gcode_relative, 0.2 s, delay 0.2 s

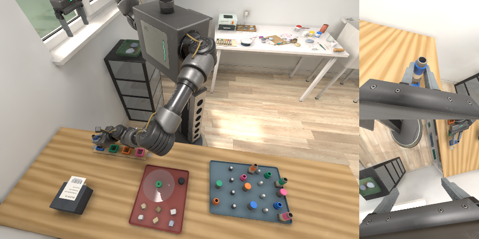R 390 -229 1351, 1 -9 -100, 79 61 -5, 110. L 591 8 894, 59 -66 -47, -75 -66 -1, 25. Base. Camera 522 675 1646, -39 -50 -78, -78 63 -2

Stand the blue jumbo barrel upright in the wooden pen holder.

T2 G91 G1 X2.5 Y1.9 Z-5.3 A0.0 B0.0 C0.0 S0.0
